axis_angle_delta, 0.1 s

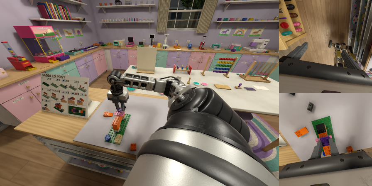R 408 -363 145, 0 -1 -100, -95 -31 0, 24. L 352 395 377, 0 0 -100, 0 -100 0, 110. Base. Head -58 36. Camera 87 -74 562, 43 -69 -59, -85 -53 0

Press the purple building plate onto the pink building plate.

right position: 0.4 1.3 -0.5; rotation: 0.32 -0.08 0.94 2.1; gripper: 0.0
left position: 0.0 0.0 0.0
base: 0.0 0.0 0.0
head: 0.1 0.0
